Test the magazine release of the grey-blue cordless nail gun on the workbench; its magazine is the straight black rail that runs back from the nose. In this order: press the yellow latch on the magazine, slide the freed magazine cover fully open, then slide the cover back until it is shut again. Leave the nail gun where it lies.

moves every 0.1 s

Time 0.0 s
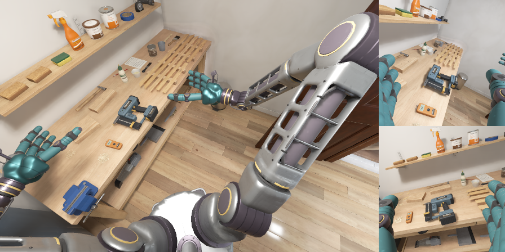C557 R492653416411514542545522587202t500381732i537616735m500616735r463616735e590544327 L349657340518515597593465488202t500620732i537383734m500383734r463383734e373541234

R501498499 L501498499
L502501505499500502500
L505506514496501504500
L509513526492501506500
L512517536490501509500
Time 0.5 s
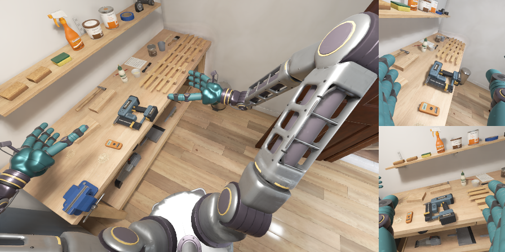C557 R492653416411514542545522587202t500381732i537616735m500616735r463616735e590544327 L351660346519521596594469488202t500620732i537383734m500383734r463383734e374541237

L515520542488502511500
L515522543486501512500
L515522543486501512500
L516521543486501512500
L516522544486501512500
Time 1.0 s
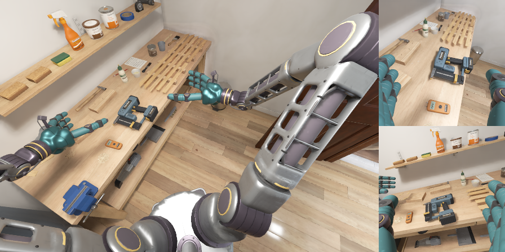C557 R492653416411514543545522587202t500381732i537616735m500616735r463616735e590544327 L358674369517545588598486488202t500619732i537383734m500383734r463383734e378539247

L516522545486500513500
L515522544486500513500
L516522544486501513500
L515523544486501513500
L515524543487500513500
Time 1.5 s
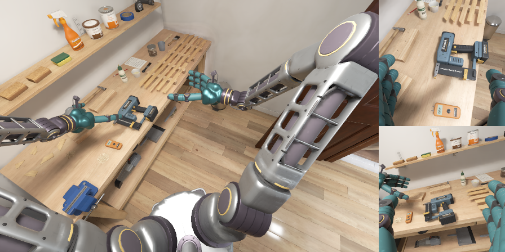C557 R492653416411514543545522587202t500381732i537616735m500616735r463616735e590543327 L365689392509567573599504485202t500619732i537383734m500383734r463383735e381542264

L512523537489500511500
L509521527491500509500
L505519520492500508500e510512535
L504520518493501507500e521510541
L502523519493501507500e531510549
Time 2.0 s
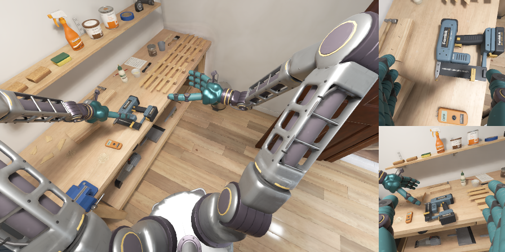C557 R492653416411514543545522587202t500381732i537616735m500616735r463616735e590543326 L369704408499580560597516480202t500619732i537383735m500383735r463383735e387547284

L503527519493501508500
L502524515494500507500
L500520509e504516522
L498510504e486514505
L496503498e488508500
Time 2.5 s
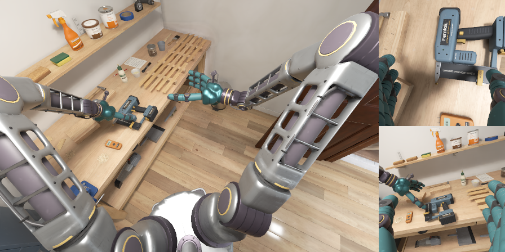C557 R492653415411514542545523587202t500381732i537616735m500616735r463616735e590543326 L369715413493584554595522478202t500619732i537383735m500383735r463383735e395554299

R499498497 L499499498501499501500e495504501
R500499499 Le498504502
L500499499
hold
hold
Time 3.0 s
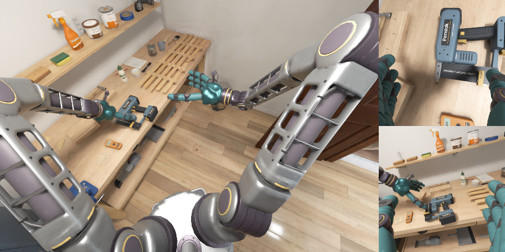C557 R492653416410514542545523587202t500381732i537616735m500616735r463616735e590543326 L369714414492584554595522479202t500619732i537383735m500383735r463383735e394554299

L500506500
L501518503
L501527506
L500528507
L499524504
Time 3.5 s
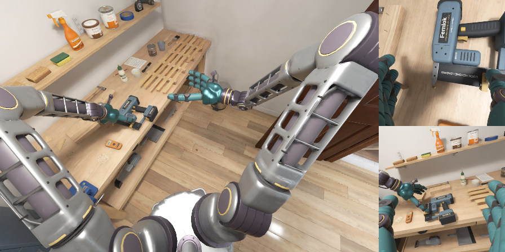C557 R492653416411514542545523587202t500381732i537616735m500616735r463616735e590543326 L370726416492584553595522479202t500619732i537383735m500383735r463383735e386563301

L500517501
L499511499
L499510498
L499508499e484516498
L499504499e489511499
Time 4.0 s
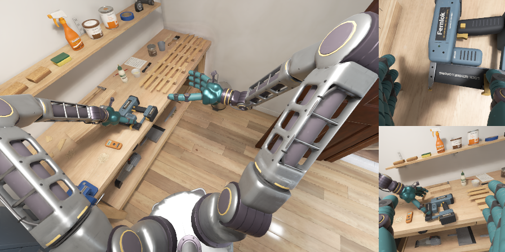C557 R492653416411514542545522587202t500381732i537616735m500616735r463616735e590544326 L370732417494584554596520479202t500620732i537383735m500383735r463383735e377571300

L499503499
hold
hold
L505502497
L513502494
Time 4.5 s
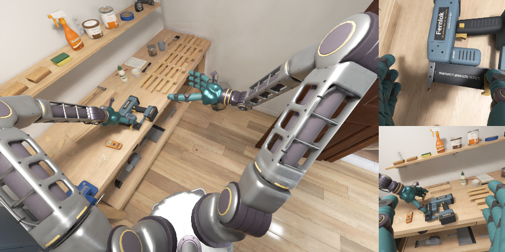C557 R492653416411514542545523587202t500381732i537616735m500616735r463616735e590544327 L371732416495584554596520479202t500620732i537383735m500383735r463383735e376571300

L521502491
L526502489
L530502488t500499501
L531503488
L531503488
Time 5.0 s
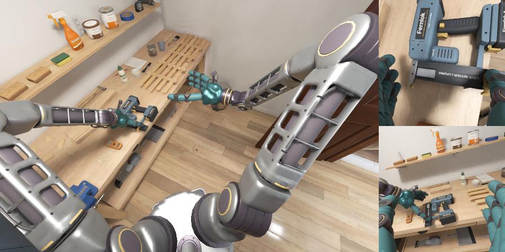C557 R492653416410514542544522587202t500381732i537616735m500616735r463616735e590544327 L386732411494584554596520479202t500619732i537383735m500383735r463383735e372573296

L531503488
L529503488
L526503490t500501499
L520503492
L514503494
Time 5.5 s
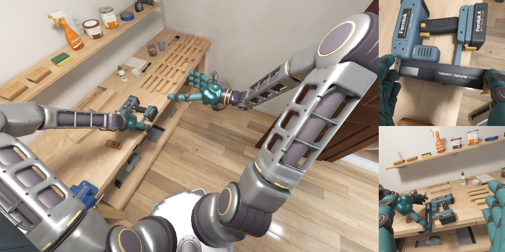C557 R492653416411514542545523587202t500381732i537616735m500616735r463616735e590544327 L399732407494584554596520479202t500619732i537383735m500383735r463383735e371573296

L508503496
hold
Lt500502499
L500502497
hold
L494502499t500502500e499506503
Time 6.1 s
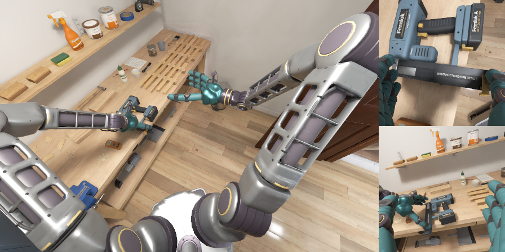C557 R492653416411514542545523587202t500381732i537616735m500616735r463616735e590544326 L400732406494584554596520479202t500619732i537383735m500383735r463383735e371574296

L484502503e498505502
L474501507e499504502
L467501509
L464501510t500496502
L463501510t500495502
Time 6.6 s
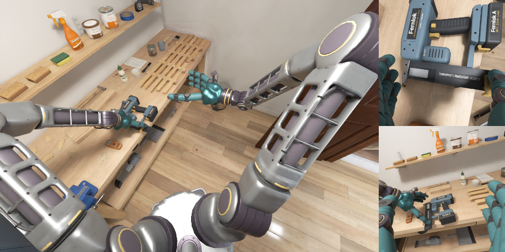C557 R492653416411514542545522587202t500381732i537616735m500616735r463616735e590544326 L388732411495584554596519479202t500624730i537383735m500383735r463383735e371573295

L464500510t500494502
L465500510t500494502
L468500508t500495502
L474500506t500496502
L480500504t500496502
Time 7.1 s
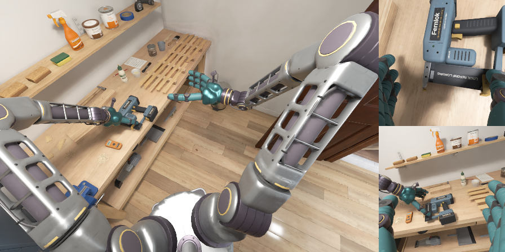C557 R492653416411514542545522587202t500381732i537616735m500616735r463616735e590543326 L372732416495584554596519479202t500620732i537383735m500383735r463383735e375572299

L485500502
L489500501
hold
hold
Lt500495502
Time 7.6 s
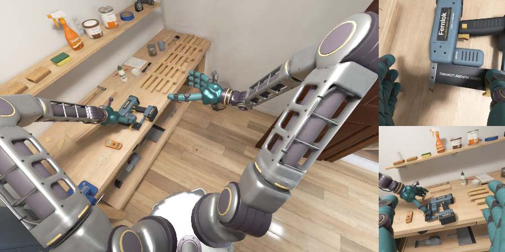C557 R492653416411514542545522587202t500381732i537616735m500616735r463616735e590544326 L369732417495584554596519479202t500621732i537383735m500383735r463383735e377571301

L496495499
L495488499
L496479499t500495501
L499472497
L500463491t500498500
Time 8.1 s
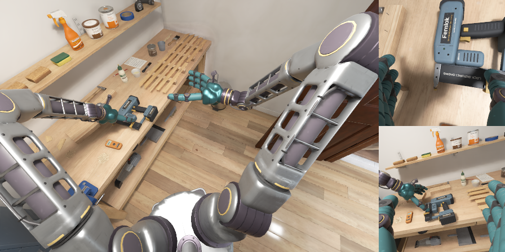C557 R492653416411514542545522587202t500381732i537616735m500616735r463616735e590543326 L367725417493584554595521479202t500615733i537383735m500383735r463383735e384564300

L502457483t500503499
L504457471t500504499
L506463461
L505469457
R499498498 L504474459t500501500
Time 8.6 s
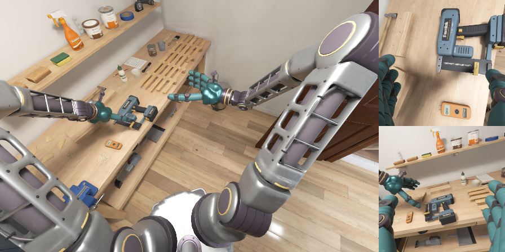C557 R492653416410514542544523587202t500381732i537616735m500616735r463616735e590544326 L369705405492583555595523479202t500619732i537383735m500383735r463383735e392545285

L505482468
L505490478
L503497488
hold
hold
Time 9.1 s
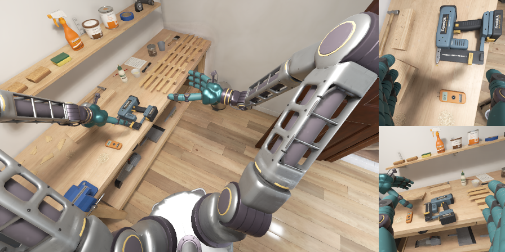C557 R492653416410514542544523587202t500381732i537616735m500616735r463616735e590544327 L370698393492583555595523479202t500620732i537383735m500383735r463383735e395538277

hold
hold
hold
L500499497
L500499497
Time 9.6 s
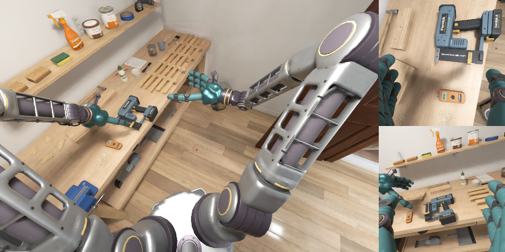C557 R492653416411514542545522587202t500381732i537616735m500616735r463616735e590543326 L371698393492584554595522479202t500620732i537383735m500383735r463383735e397538278

L500498497
hold
hold
hold
hold
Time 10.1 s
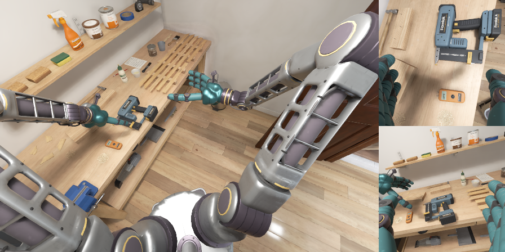C557 R492653416411514542545522587202t500381732i537616735m500616735r463616735e590543326 L371698392492584554595522479202t500620732i537383735m500383735r463383735e397538278

hold
hold
hold
hold
hold
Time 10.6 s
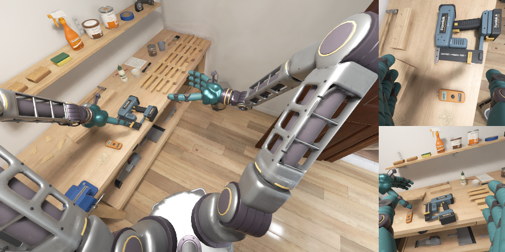C557 R492653416411514542545522587202t500381732i537616735m500616735r463616735e590543326 L371698392492584554595522479202t500620732i537383735m500383735r463383735e397538278

done
